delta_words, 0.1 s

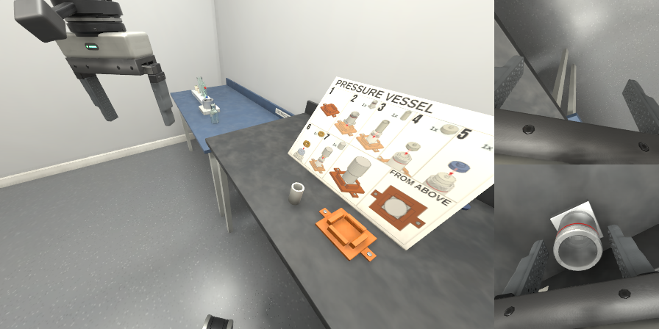R 693 342 171, 0 100 0, -16 0 99, 66. L -202 129 292, 0 100 0, -99 0 16, 110. Base. Camera 396, 0 65 76, 100 0 0

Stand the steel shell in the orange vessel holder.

R left 1 close 40 L right 0 B500500500
